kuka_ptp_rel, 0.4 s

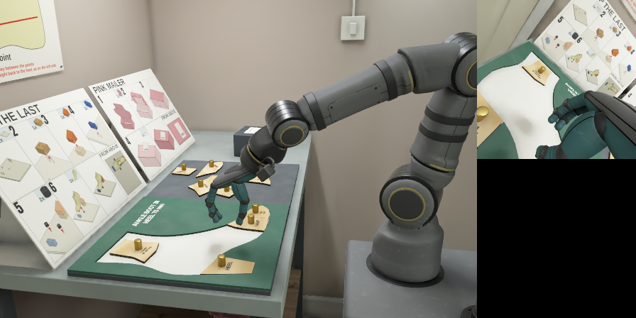R joints 16 -21 38 131 -12 34 41, 395 121 886, 2 0 -100, 99 -15 2, 32, tips 13 17 104, 20 62 106, 6 62 105. Torso joints 387. Base. Camera 179 843 1244, 25 -92 -31, -97 -25 -3

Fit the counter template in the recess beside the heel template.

PTP_REL {A1 6.33, A2 0.90, A3 -9.08, A4 0.91, A5 -1.75, A6 -0.94, A7 -2.57}
GRIP(31.9)
